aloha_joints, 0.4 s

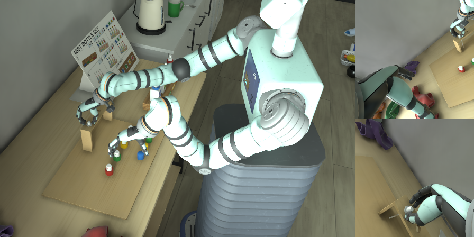R joints 52 12 -27 60 35 -80 57, 634 -97 935, 0 0 -100, 100 0 0, 21, tips 12 23 104, 20 56 105, 5 57 105. L joints 39 -11 17 125 60 -165 61, 455 215 1103, 0 0 -100, -100 0 0, 81, tips 13 10 103, 18 -89 104, 3 -89 105. Torso joints 345. Base. Camera 390 990 1926, -7 -75 -66, -100 2 7
[0.674, -0.185, 0.291, 2.185, 1.051, -2.885, 1.066, 1.00, 0.013, 0.010, 0.103, 0.018, -0.089, 0.104, 0.003, -0.089, 0.105, 0.911, 0.202, -0.477, 1.047, 0.618, -1.388, 0.998, 0.26, 0.012, 0.023, 0.104, 0.020, 0.056, 0.105, 0.005, 0.057, 0.105, 0.345, 0.000, 0.000, 0.000]

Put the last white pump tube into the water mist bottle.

[0.674, -0.185, 0.291, 2.185, 1.051, -2.885, 1.067, 1.00, 0.013, 0.010, 0.103, 0.018, -0.089, 0.104, 0.003, -0.089, 0.105, 0.910, 0.203, -0.477, 1.047, 0.618, -1.388, 0.998, 0.10, 0.013, 0.030, 0.104, 0.020, 0.047, 0.106, 0.006, 0.048, 0.105, 0.345, 0.000, 0.000, 0.000]
